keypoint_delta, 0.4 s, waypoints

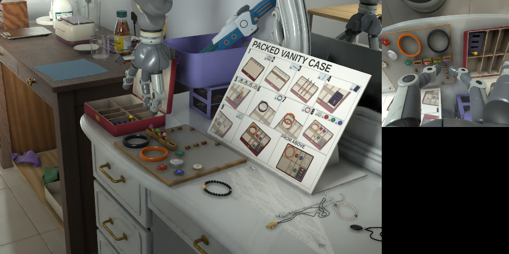R -99 501 1351, -2 100 4, -42 -4 91, 16, tips 0 -21 176, 30 124 157, 0 18 178, -30 124 158. Camera 613, 1 39 92, 100 -2 0

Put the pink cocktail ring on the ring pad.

R535523454492501502515501499t500500500i500500500m500499500r500501499
